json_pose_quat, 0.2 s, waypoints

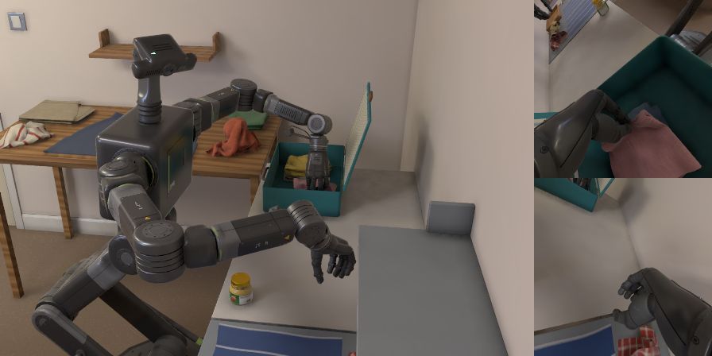R 533 -211 152, 0 1 -100, 52 86 1, 28, tips 15 25 124, 21 68 125, 4 69 125, -13 69 122, -27 71 109. L 409 404 58, -2 24 -97, -6 97 24, 0, tips 16 -37 125, 22 -51 126, 9 -51 126, -13 -47 122, -27 -49 109. Base. Camera 644 -1337 951, -20 88 -44, 98 22 0
{"right": {"position": [0.533, -0.211, 0.152], "rotation": [0.002, -0.267, -0.964, -0.005], "gripper": 0.028, "thumb": [0.015, 0.025, 0.124], "index": [0.021, 0.068, 0.125], "middle": [0.004, 0.069, 0.125], "ring": [-0.013, 0.069, 0.122], "little": [-0.027, 0.071, 0.109]}, "left": {"position": [0.409, 0.404, 0.058], "rotation": [0.006, 0.033, -0.992, -0.122], "gripper": 0.000, "thumb": [0.016, -0.037, 0.125], "index": [0.022, -0.051, 0.126], "middle": [0.009, -0.051, 0.126], "ring": [-0.013, -0.047, 0.122], "little": [-0.027, -0.049, 0.109]}, "base": [0.000, 0.000, 0.000]}

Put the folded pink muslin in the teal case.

{"right": {"position": [0.533, -0.212, 0.152], "gripper": 0.029, "thumb": [0.015, 0.024, 0.124], "index": [0.021, 0.069, 0.125], "ring": [-0.013, 0.068, 0.122], "little": [-0.028, 0.070, 0.109]}, "left": {"position": [0.410, 0.396, 0.058], "rotation": [0.003, 0.033, -0.995, -0.099], "thumb": [0.021, -0.080, 0.101], "index": [0.018, -0.027, 0.114], "middle": [0.005, -0.038, 0.119], "ring": [-0.012, -0.048, 0.122], "little": [-0.028, -0.049, 0.109]}}
